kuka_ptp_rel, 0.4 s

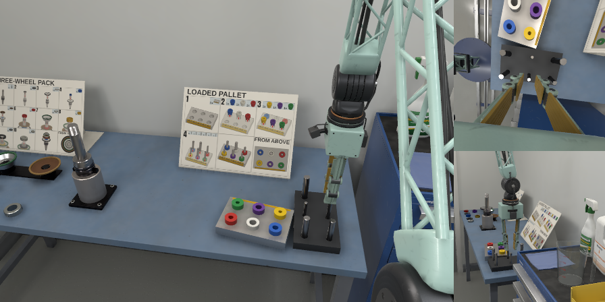R joints 86 41 127 3 12 -89, 72 -605 131, 1 0 -100, 0 -100 0, 34. Torso joints 232. Base. Camera 217 220 816, 16 -81 -56, -98 -17 -2

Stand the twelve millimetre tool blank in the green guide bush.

PTP_REL {A1 0.53, A2 0.22, A3 0.00, A4 0.15, A5 -0.23, A6 -0.67}
